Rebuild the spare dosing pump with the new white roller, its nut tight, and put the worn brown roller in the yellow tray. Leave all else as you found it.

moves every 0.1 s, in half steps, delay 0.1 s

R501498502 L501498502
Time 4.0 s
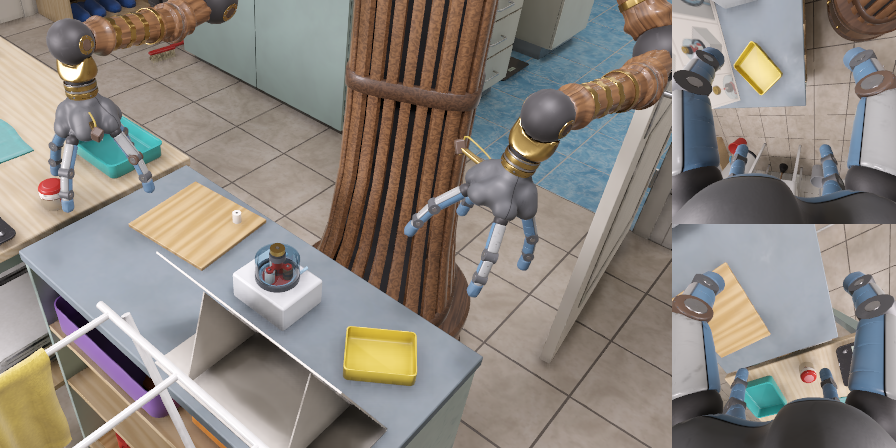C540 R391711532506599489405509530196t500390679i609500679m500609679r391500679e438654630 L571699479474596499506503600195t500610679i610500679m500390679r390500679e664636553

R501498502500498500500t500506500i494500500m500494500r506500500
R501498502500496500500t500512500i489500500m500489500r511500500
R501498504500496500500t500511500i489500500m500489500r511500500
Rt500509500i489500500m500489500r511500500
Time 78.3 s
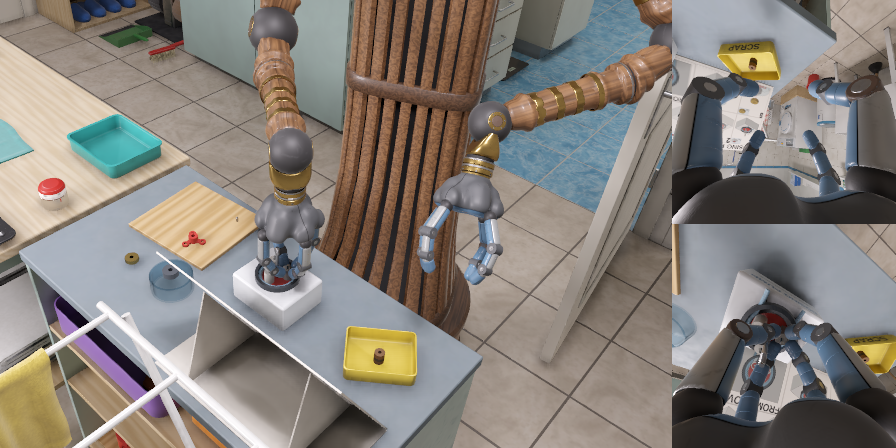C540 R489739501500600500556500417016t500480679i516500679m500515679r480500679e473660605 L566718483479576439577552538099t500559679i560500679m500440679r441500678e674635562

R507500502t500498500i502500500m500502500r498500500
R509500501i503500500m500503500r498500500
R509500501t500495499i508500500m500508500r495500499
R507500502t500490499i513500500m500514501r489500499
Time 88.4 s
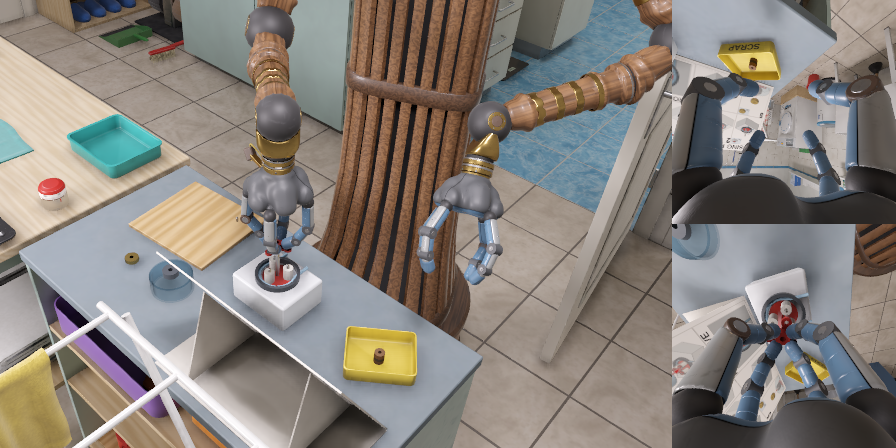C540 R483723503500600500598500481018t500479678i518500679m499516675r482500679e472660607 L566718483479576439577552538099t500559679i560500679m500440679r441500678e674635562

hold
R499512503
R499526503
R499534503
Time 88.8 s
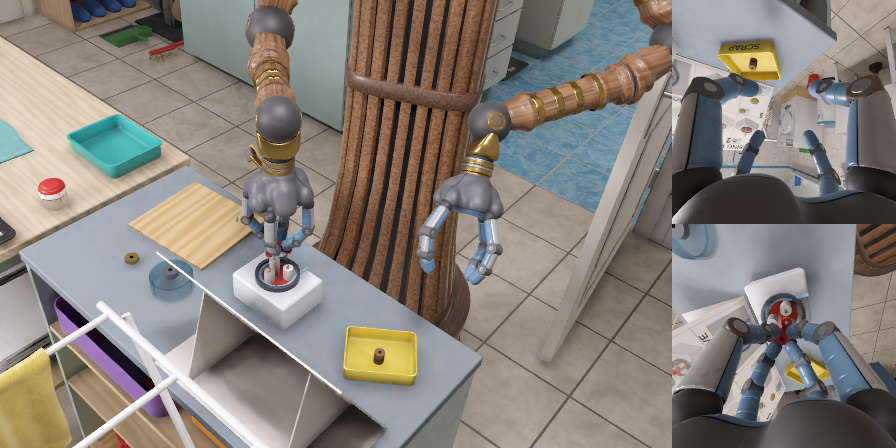C540 R483726503500600500598500481018t500479678i518500679m499516675r482500679e472660607 L566718483479576439577552538099t500559679i560500679m500440679r441500678e674635562

R499532503
R499526503t499507496i489496494m500496498
R499518503
R499514503
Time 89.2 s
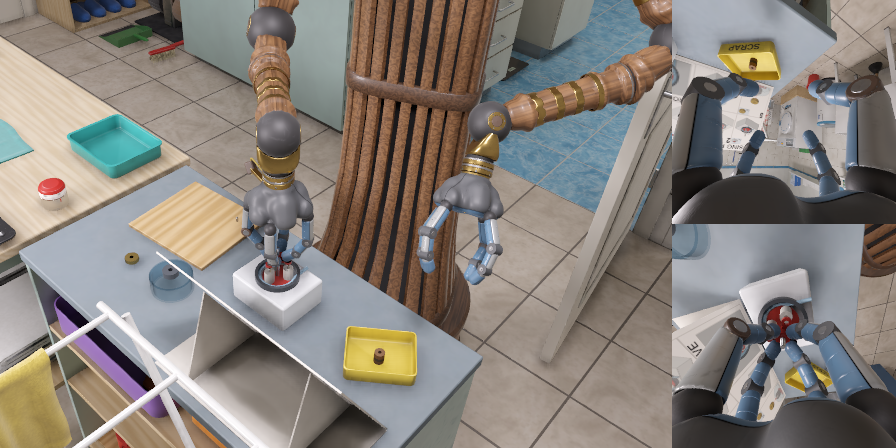C540 R483732503500600500598500481018t500479678i518500679m499516675r482500679e472660607 L566718483479576439577552538099t500559679i560500679m500440679r441500678e674635562

R499512503
Re491494493
hold
hold
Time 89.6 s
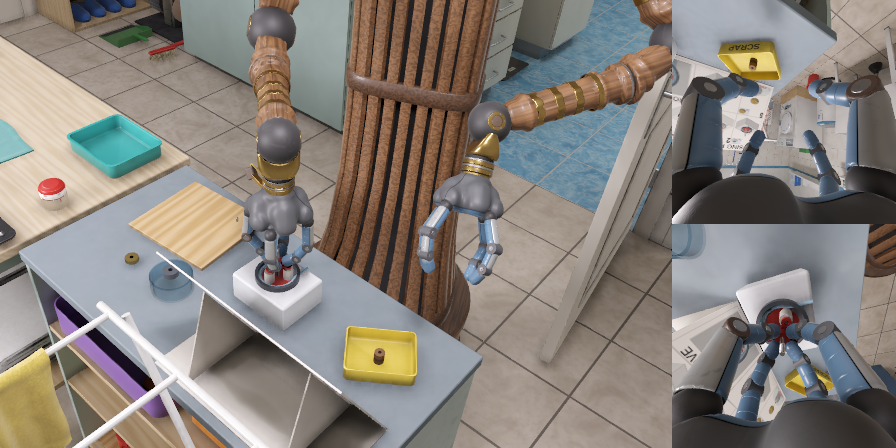C540 R483734503500600500598500481018t500479678i518500679m499516675r482500679e471660607 L566718483479576439577552538099t500559679i560500679m500440679r441500678e674635562

hold
R499502503
R499506503t499505497i492497496m500497498r508498495
R497504503500502500500t500502499i497499498m500499499r503499498
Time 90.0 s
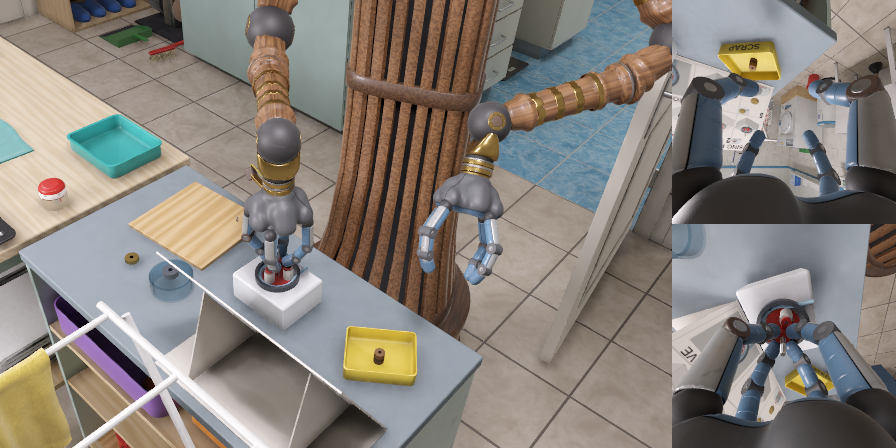C540 R483735503500600500598500481018t500479678i518500679m499516675r482500679e472660607 L566718483479576439577552538099t500559679i560500679m500440679r441500678e674635562

R497500503500504500500t500499500i501500500m500501500r499500500
R499500503500504500500t500499500i501500500m500502500r499500500
Rt500498500i502500500m500502500r498500500
Rt500498500i502500500m500503500r497500500
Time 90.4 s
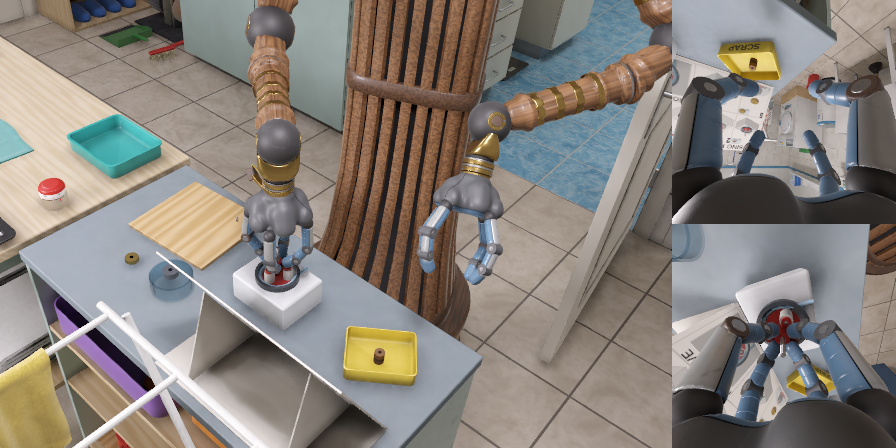C540 R483735503500600500598500478021t500477678i520500679m499518675r481500679e472660607 L566718483479576439577552538099t500559679i560500679m500440679r441500678e674635562

Rt500495500i507500500m500506501r493500500
Ri507500500m500508503r492500500
Rt500497501m500510504
R500492504m501511505
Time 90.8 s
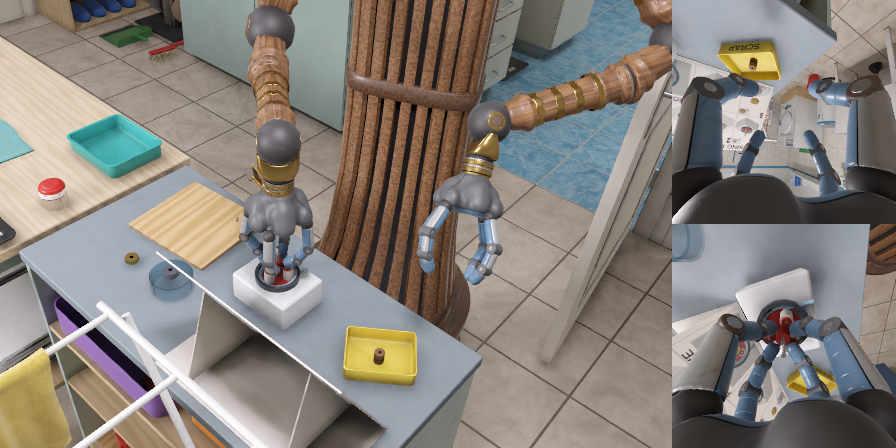C540 R483735503500600500598500478029t500473678i526500679m499521675r473500679e472660607 L566718483479576439577552538099t500559679i560500679m500440679r441500678e674635562

R500476504m501513505
R499458503
R498440501m500499500
R491434504t500495500i506500500m500501499r495500500
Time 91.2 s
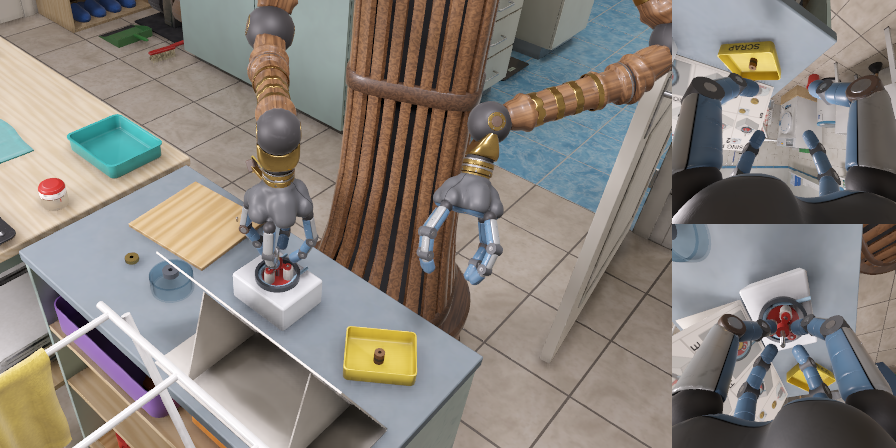C540 R483727503500600500598500478041t500472679i527500679m500532680r472500679e471660607 L566718483479576439577552538099t500559679i560500679m500440679r441500678e674635562

R472440506498500501500
R450456509496500500500t500495500
R425474512490500502500
R405492515486500503500
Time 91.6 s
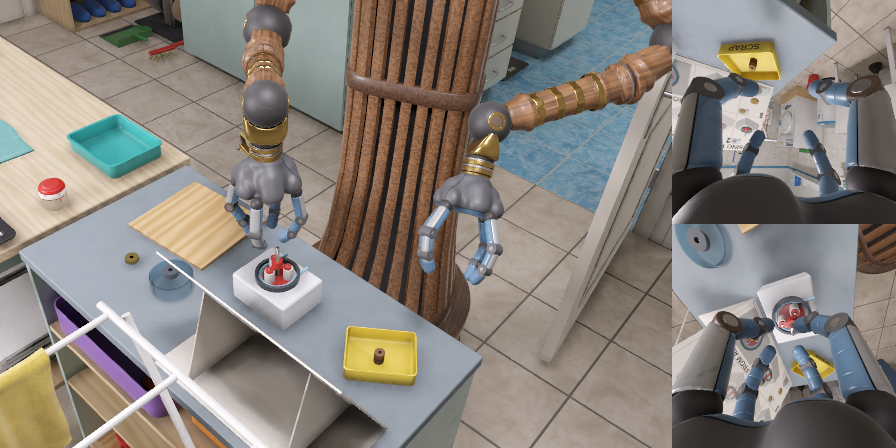C540 R473717504499600495598500478046t500467679i533500679m500533679r467500679e469661611 L566718483479576439577552538099t500559679i560500679m500440679r441500678e674635562

R397508516487500505500
R395520517
R396530514
R397538512507500502500
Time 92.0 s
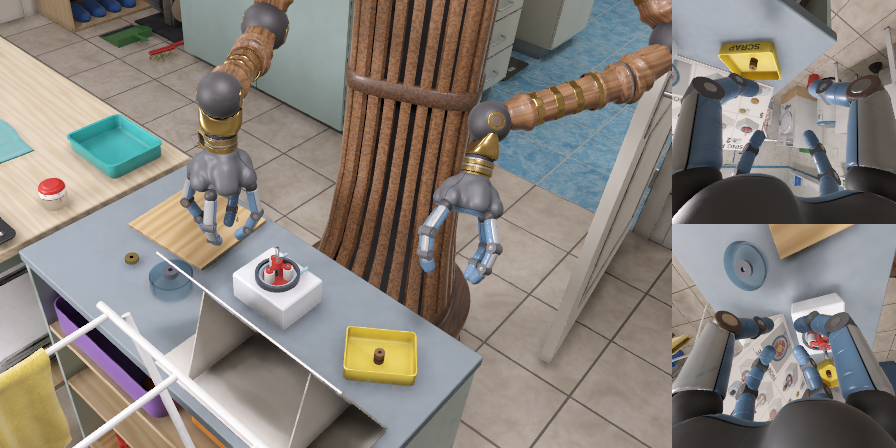C540 R450721506498599490598500479047t500467679i533500679m500533679r467500679e467662616 L566718483479576439577552538099t500559679i560500679m500440679r441500678e674635562

R400546513513500499500
R410548511512500498500
R425550512509502496500
R443546509506502498500
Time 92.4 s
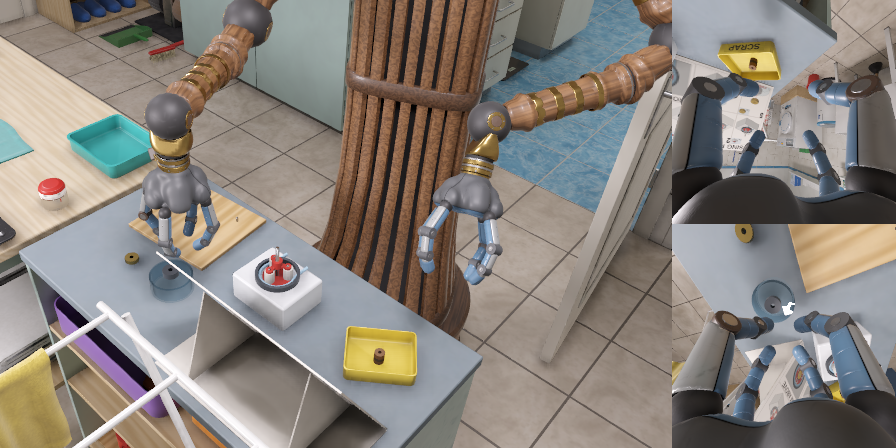C540 R430732508500600499598500478047t500467679i533500679m500533679r467500679e457657610 L566718483479576439577552538099t500559679i560500679m500440679r441500678e674635562

R469538508502500499500
R487524505
R496510501
R501500502
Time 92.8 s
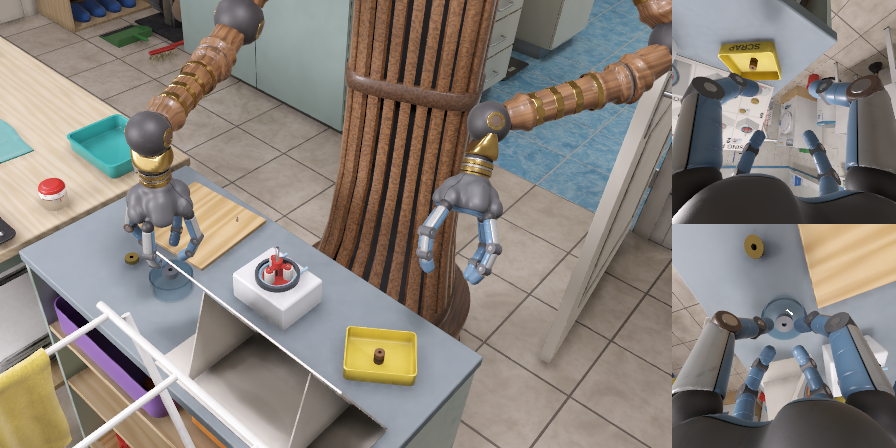C540 R426738509501600500598499478047t500467679i533500679m500533679r467500679e455656608 L566718483479576439577552538099t500559679i560500679m500440679r441500678e674635563

hold
hold
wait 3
R503498501
hold
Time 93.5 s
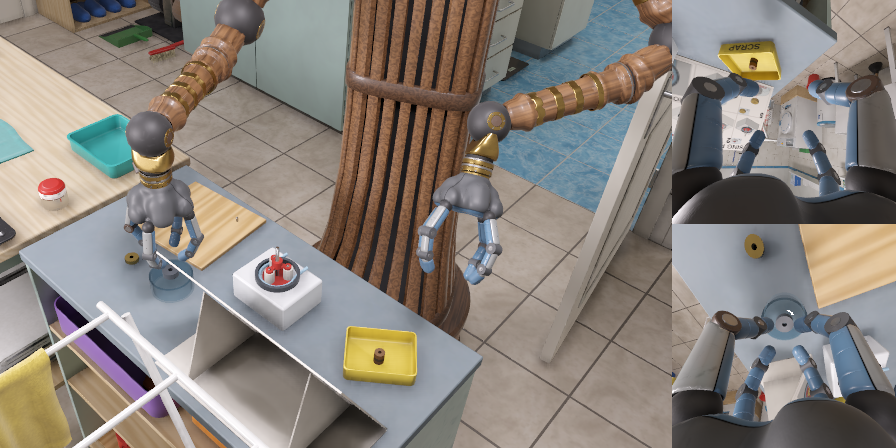C540 R426738509500600500598500478047t500467679i533500679m500533679r467500679e455656609 L566718483479576439577552538099t500559679i560500679m500440679r441500678e674635562

hold
hold
R501514502
R501532502
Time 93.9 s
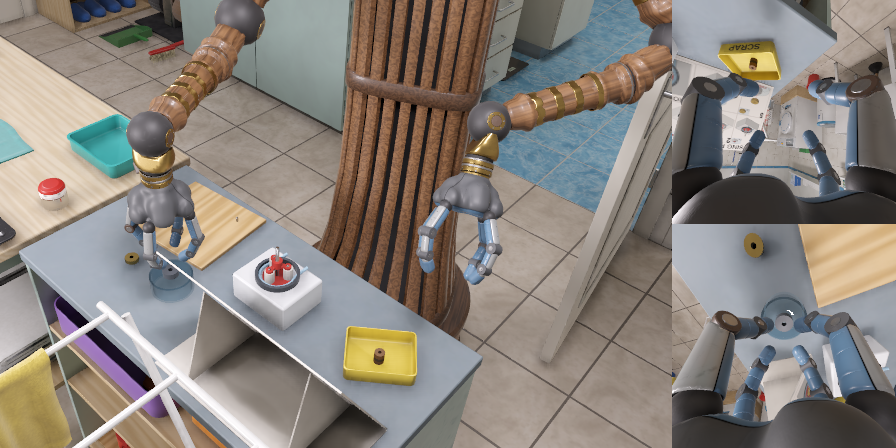C540 R426740509500600500598500478047t500467679i533500679m500533679r467500679e455656608 L566718483479576439577552538099t500559679i560500679m500440679r441500678e674635562

R501542502
R500542504
R500534504
R501524504
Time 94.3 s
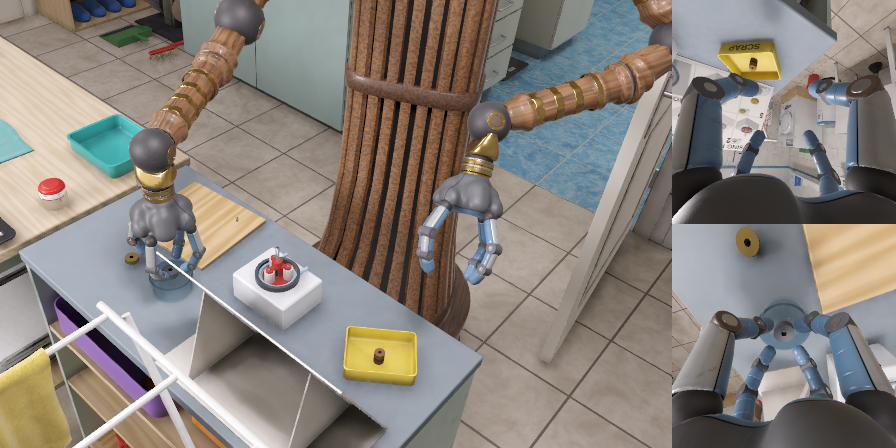C540 R426749509500600500598500478047t500467679i533500679m500533679r467500679e455655606 L566718483479576439577552538099t500559679i560500679m500440679r441500678e674635562

R501510502
Rt500503500i497500500m500497500r503500500
R501500502t500505500i495500500m500495500r505500500
Rt500505500i495500500e489494494
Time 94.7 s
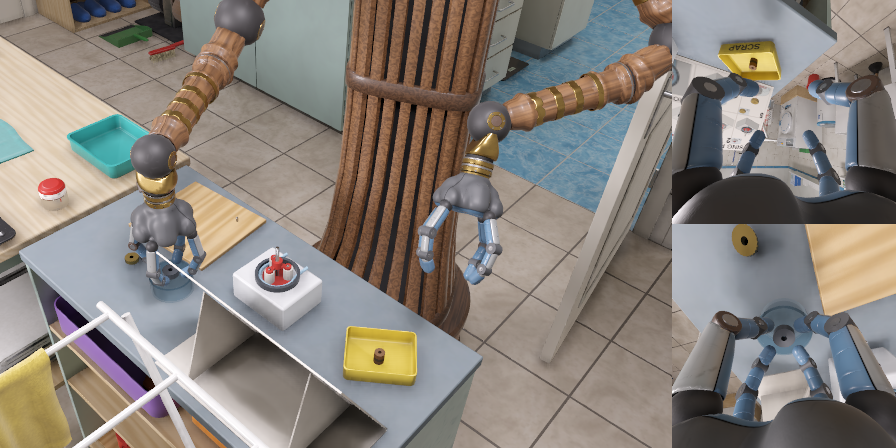C540 R426751509500600500598500478042t500469679i531500679m500531679r469500679e456655606 L566718483479576439577552538099t500559679i560500679m500440679r441500678e674635562

Rt500505500i495500500m500495500r505500500
Rt500505500i495500500m500495500r505500500
R499498503500500500500t500505500i495500500m500495500r505500500
Rt500505500i494500500m500495500r506500500
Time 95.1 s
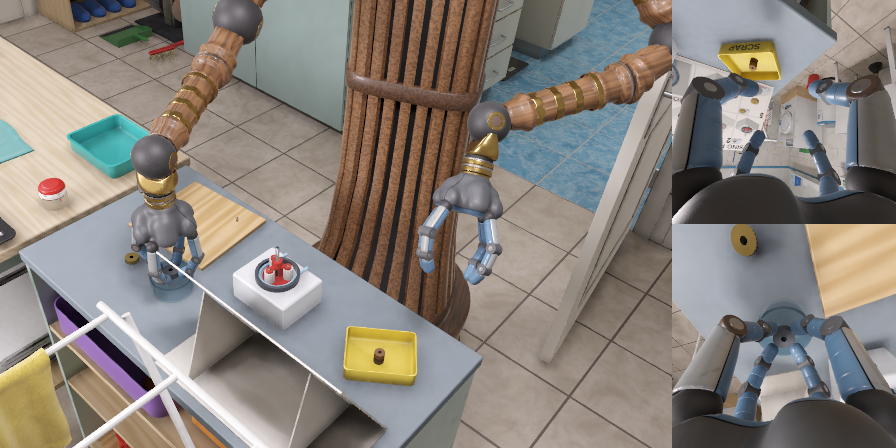C540 R426751509500600500598500478031t500475679i526500679m500526679r475501679e454655606 L566718483479576439577552538099t500559679i560500679m500440679r441500678e674635562

Rt500500499i499500500m500499500r506499500
Rt500504498i494500497m500494497r505499497
R501498502t500508495i488500493m500488493r511500493
R501488502t500510495i486500492m500487493r512500492
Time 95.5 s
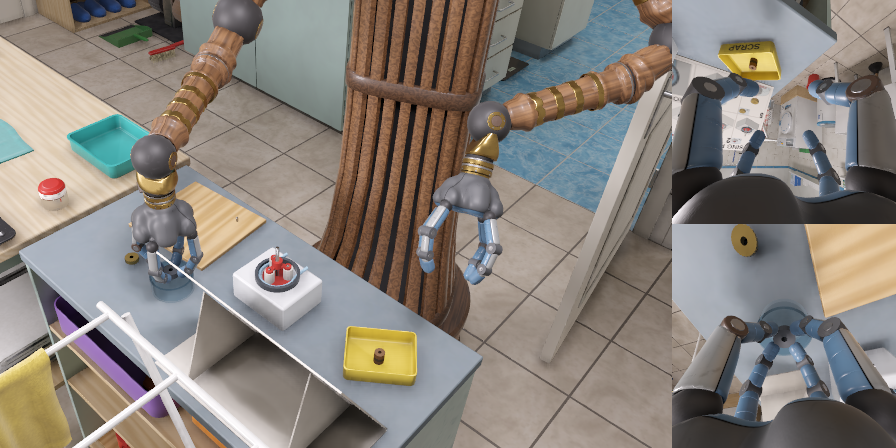C540 R426751509500600500598500478029t500476679i525500679m500524679r476500679e454655606 L566718483479576439577552538099t500559679i560500679m500440679r441500678e674635562

R503472501t500509496
R511458502i487500494r512500494
R526446501
R546436497500498500500t500509496i486500494m500487494r513500494
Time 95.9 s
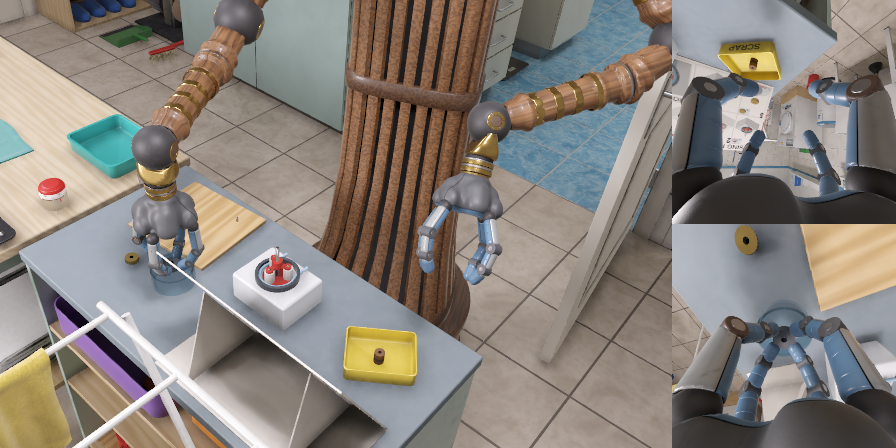C540 R429742508500600500598500478028t500476679i524500679m500524678r477500678e456656609 L566718483479576439577552538099t500559679i560500679m500440679r441500678e674635563

R560430494502496499500t500511495i484499492m500485493r515500493
R570430492502496499500t500512494i482499491m500484492r517501492
R574432493m501483491r517501491
R578436491502496499500
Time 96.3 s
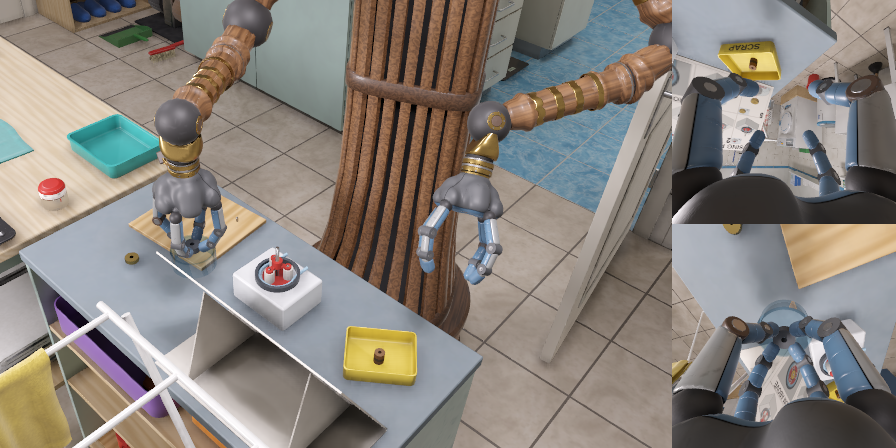C540 R443727507500600500598500480027t500477679i524500679m500524678r477500679e461658611 L566718483479576439577552538099t500559679i560500679m500440679r441500678e674635562

R581440493502496499500r517500491
R585444493502496499500
R585448493501496497500
R586456490501496497500
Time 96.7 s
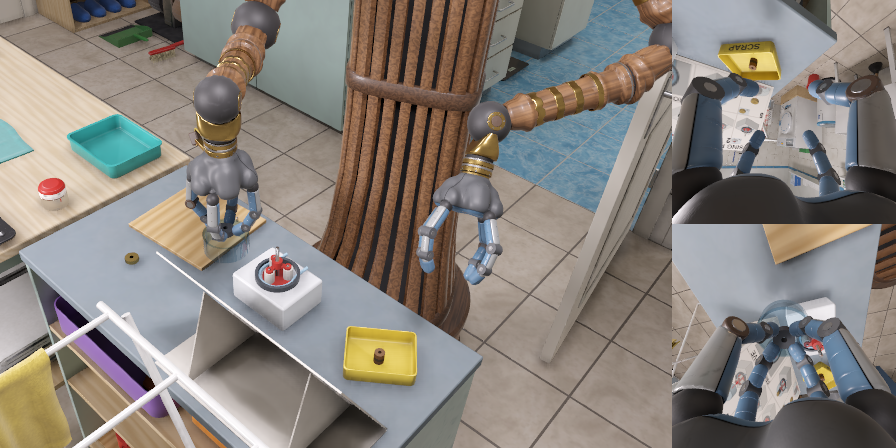C540 R462714505500600500599500483027t500477679i524500679m500523678r477500679e465659609 L566718483479576439577552538099t500559679i560500679m500440679r441500678e674635562

R586466490500496500500
R579484493500496500500
R565504496
R542524497499498498500
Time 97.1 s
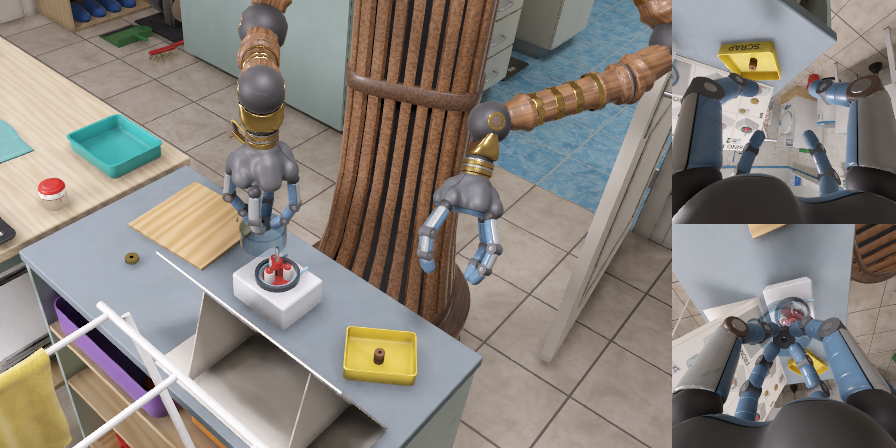C540 R479711503499600500599501485027t500477679i524500679m500523678r477500679e469659606 L566718483479576439577552538099t500559679i560500679m500440679r441500678e674635562

R523538500499498498500
R511540502
R503530501
R499514503
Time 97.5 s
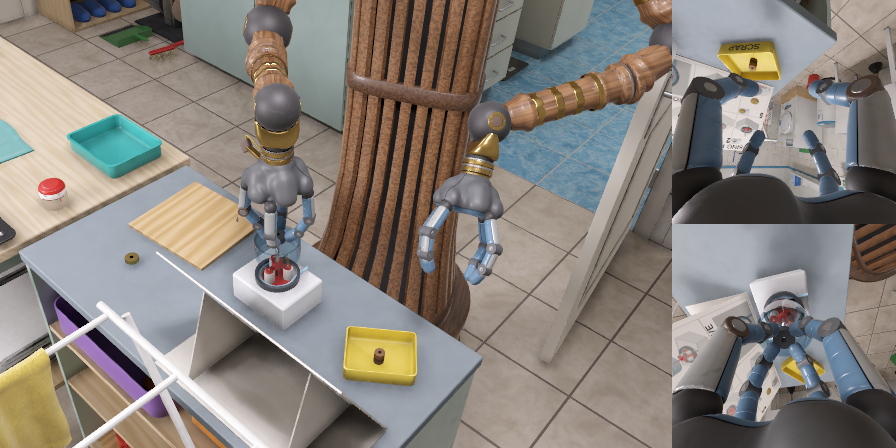C540 R483719503500600501599500486027t500477679i524500679m500523678r477500679e471659606 L566718483479576439577552538099t500559679i560500679m500440679r441500678e674635562

hold
R497498503
hold
hold
hold
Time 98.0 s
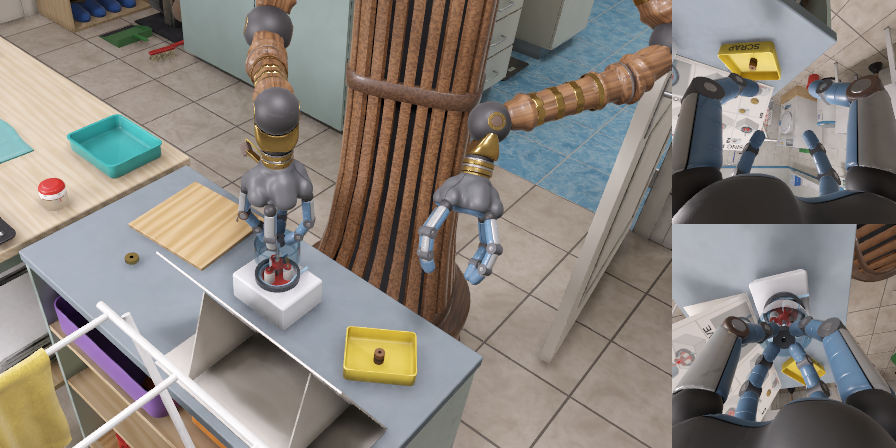C540 R483720503500600500599500486027t500477679i524500679m500523678r477500679e471660606 L566718483479576439577552538099t500559679i560500679m500440679r441500678e674635562

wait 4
R497506503
R497514503
R499516503
R500512504
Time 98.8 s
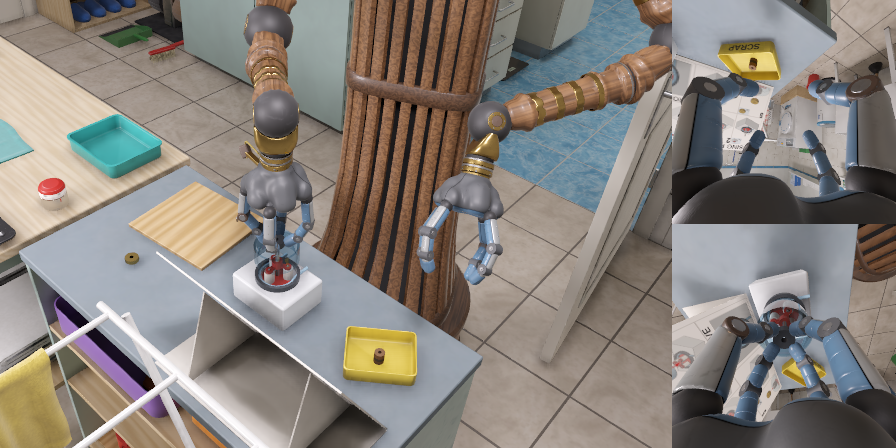C540 R482722503500600500599500486027t500477679i524500679m500523678r477500679e471660606 L566718483479576439577552538099t500559679i560500679m500440679r441500678e674635562

R500506504
hold
hold
R499510503
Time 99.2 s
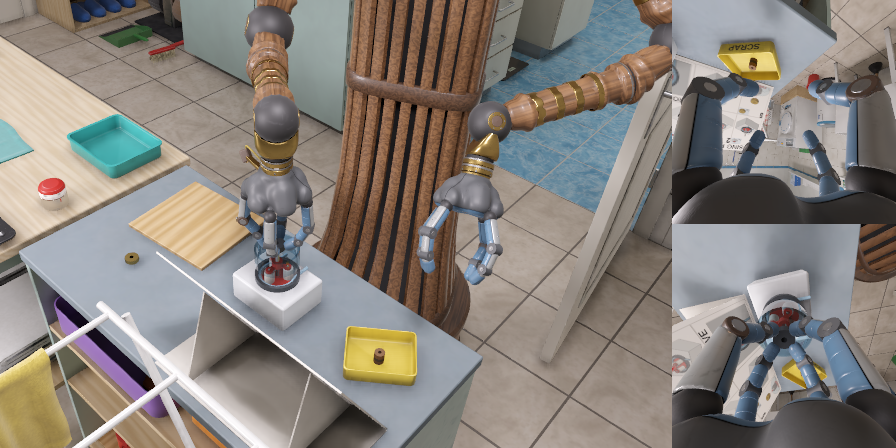C540 R483723503500600500599500486027t500477679i524500679m500523678r477500679e471660607 L566718483479576439577552538099t500559679i560500679m500440679r441500678e674635562

R499522503
R499524503
R499520503
R499518503
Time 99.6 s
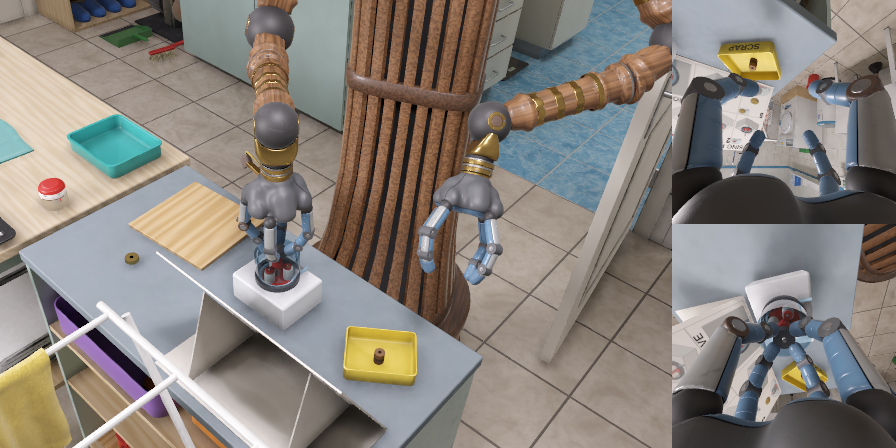C540 R483728503500600500599500486027t500477679i524500679m500523678r477500679e472660607 L566718483479576439577552538099t500559679i560500679m500440679r441500678e674635562

R499512503t500509495i486499493m500488494r513500494
R497506503500502500500t500503499i495500498m500496498r504500498
R497500503500506500500t500499500i501500500m500501500r499500500
R499500503t500498500i501500500m500501500r499500500
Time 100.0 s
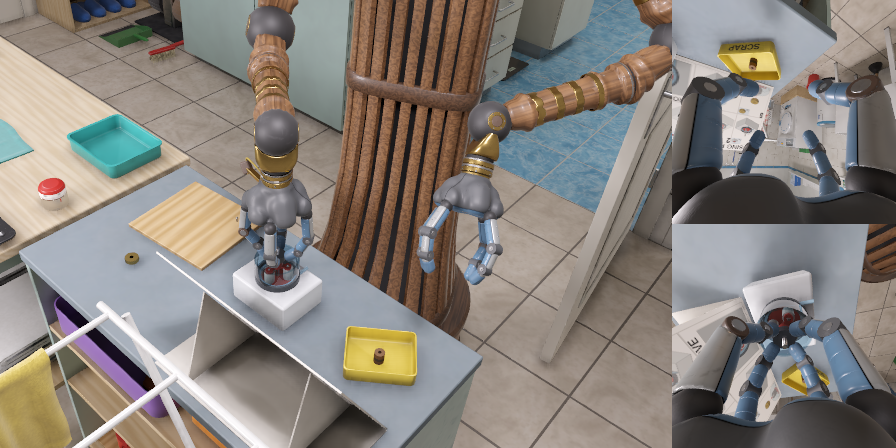C540 R482730503500600501599500485029t500476679i525500679m500525679r476501679e472660607 L566718483479576439577552538099t500559679i560500679m500440679r441500678e674635562

Rt500498500i502500500m500501500r498499500
Rt500497500i502500500m500502500r498499500
Rt500494500i506500500m500505500r494499500
Rt500493500i509500500m500509500r490500500
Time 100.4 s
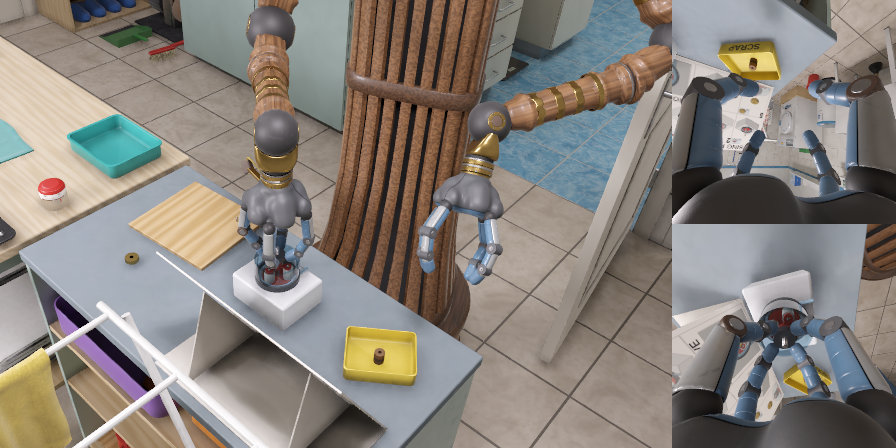C540 R482730503500600500599500484035t500472679i527500679m500527679r474500679e472660607 L566718483479576439577552538099t500559679i560500679m500440679r441500678e674635562

Ri509500500r490500500
Rt500496500i507500500m500505500r491500500
R500490504i503500500
R500474504i499500500r500500501
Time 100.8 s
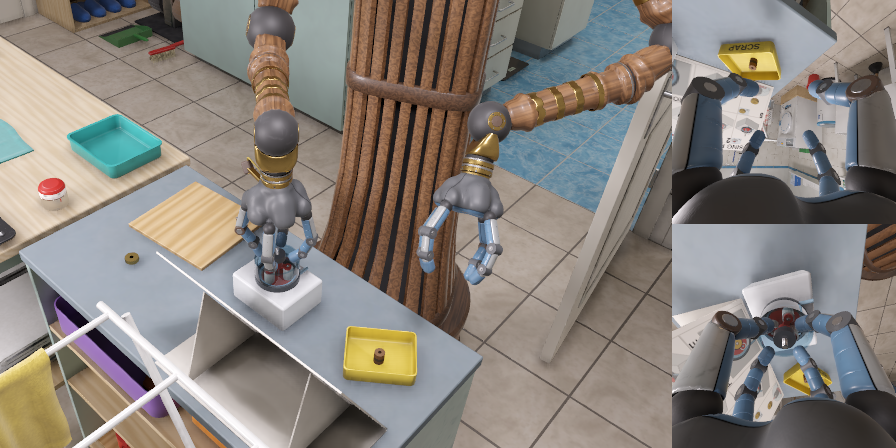C540 R483730503500600500599500484048t500466679i536500679m500534679r463500678e472660607 L566718483479576439577552538099t500559679i560500679m500440679r441500678e674635562

R493458505m499499500r503500500
R485448506498496501500t500501500r504500500e484496498
R466452513494490500500m500499500
R440466523488486502500i499500500
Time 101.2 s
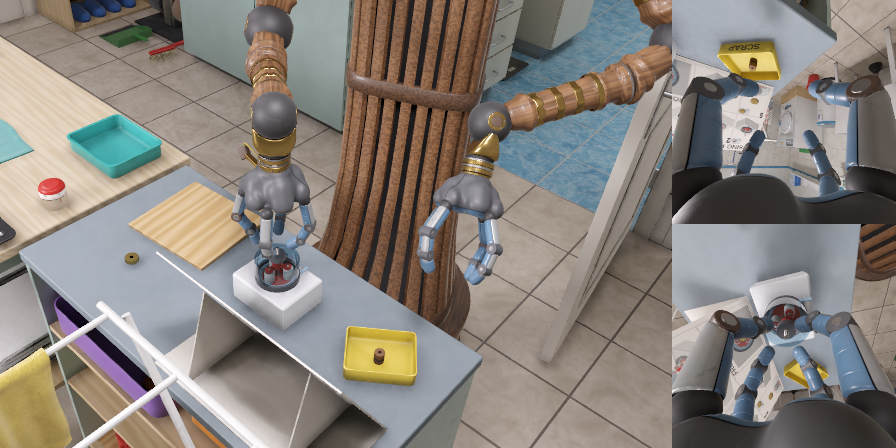C540 R479720504500600498599500487047t500467679i534500679m500534679r466500679e470661609 L566718483479576439577552538099t500559679i559500679m500440679r441500678e674635562

R422482530482480505500
R414494533476478509500
R410506534475478514500
R407516536477476518500
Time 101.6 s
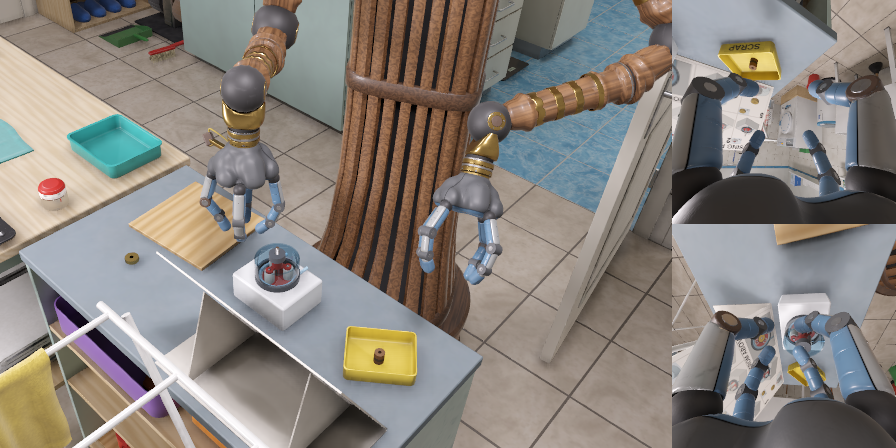C540 R460718509496598481600505503047t500467679i533500679m500533679r467500679e476666625 L566718483479576439577552538099t500559679i560500679m500440679r441500678e674635562

R402522535484476519500
R400526534492476518500
R400532534500476517500
R399536532511476511500
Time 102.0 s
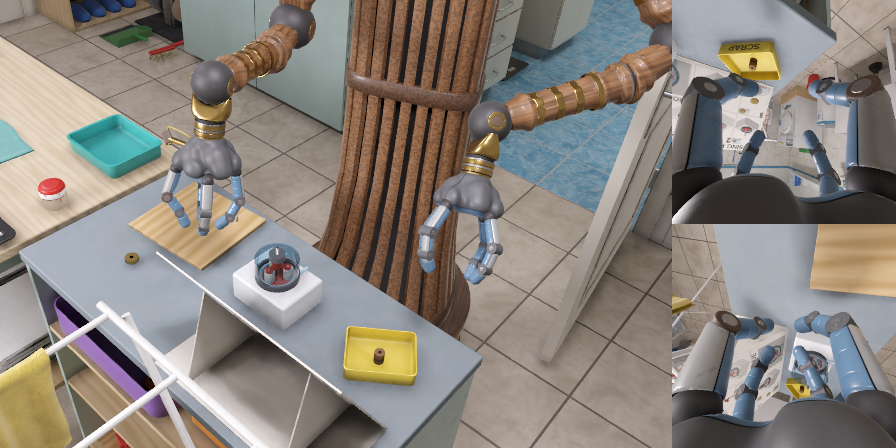C540 R441723515490596472597516519047t500467679i533500679m500533679r467500679e482668632 L566718483479576439577552538099t500559679i560500679m500440679r441500678e674635562

R399538532519478505500
R401538532523478500500
R405542530526476494500e398472464
R408546527526478490500
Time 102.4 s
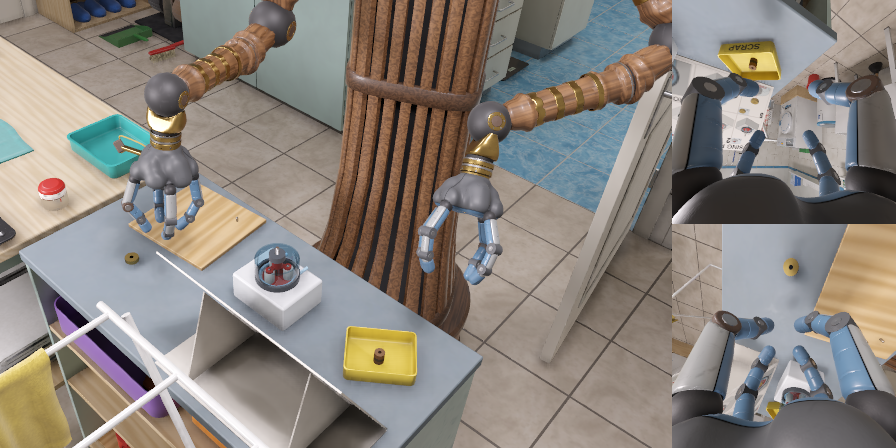C540 R420732522491598485591514539047t500467679i533500679m500533679r467500679e471666629 L566718483479576439577552538099t500559679i560500679m500440679r441500678e674635562

R416550528522480490500
R429550523514482492500
R451546517509486495500
R475536512
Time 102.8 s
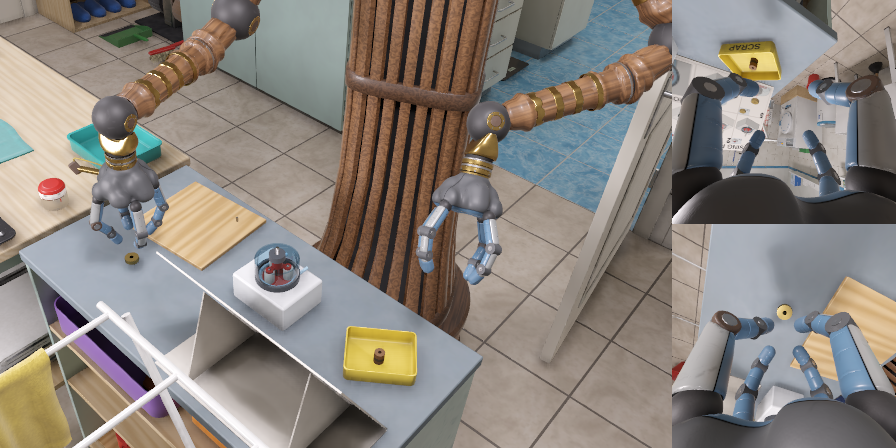C540 R401745527500600500584500554047t500467679i533500679m500533679r467500679e449657619 L566718483479576439577552538099t500559679i560500679m500440679r441500678e674635562

R490522506500498500500
R499508503
R501500502
hold
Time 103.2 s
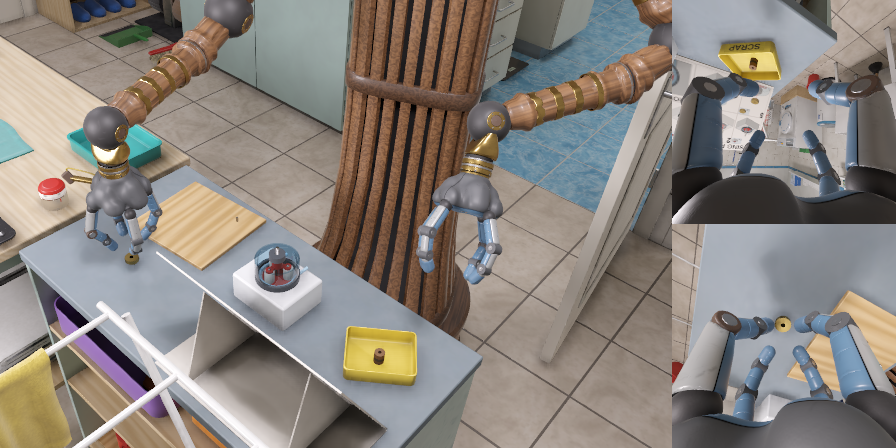C540 R400748528500600500583500555047t500467679i533500679m500533679r467500679e448656618 L566718483479576439577552538099t500559679i560500679m500440679r441500678e674635562

hold
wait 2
R503498501
hold
R503498501
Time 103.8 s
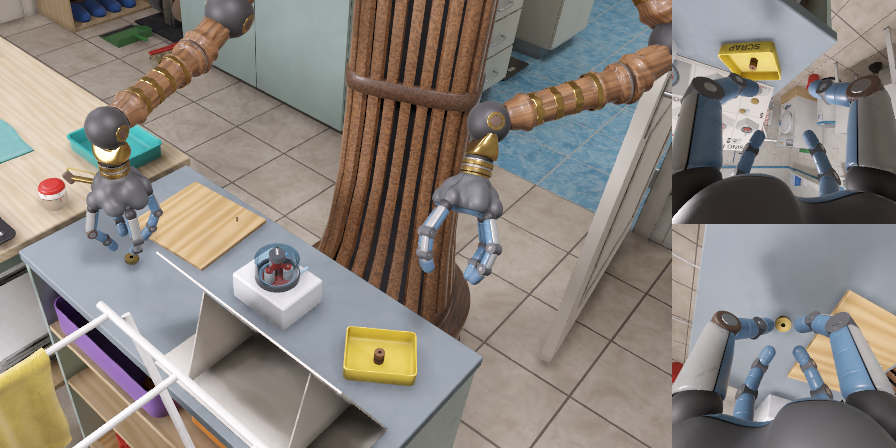C540 R400748528500600500584500555047t500467679i533500679m500533679r467500679e448656618 L566718483479576439577552538099t500559679i560500679m500440679r441500678e674635562

hold
hold
R501514502
R500532500
R500542500
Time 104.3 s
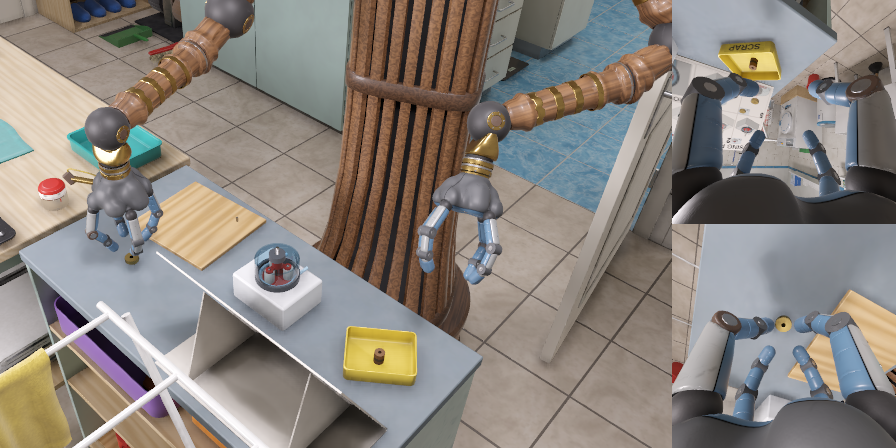C540 R400751527500600500584500555047t500467679i533500679m500533679r467500679e448656616 L566718483479576439577552538099t500559679i560500679m500440679r441500678e674635562

R499542503
R501534502
R501522502
R501510504
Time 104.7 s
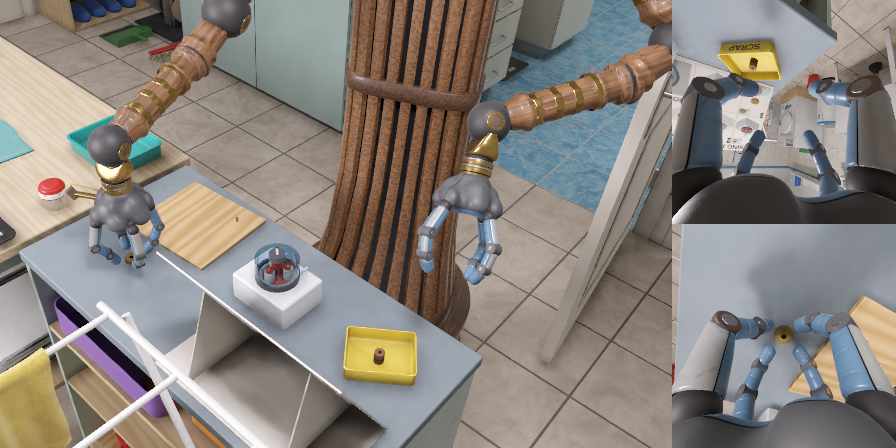C540 R400760527500600501583499555047t500467679i533500679m500533679r467500679e447654613 L566718483479576439577552538099t500559679i560500679m500440679r441500678e674635562

Rt500502500i498500500m500498500r502500500
R501500502t500504500i495500500m500496500r505500500
Rt500504500m500496500
Rt500504500i495500500m500495500r505500500
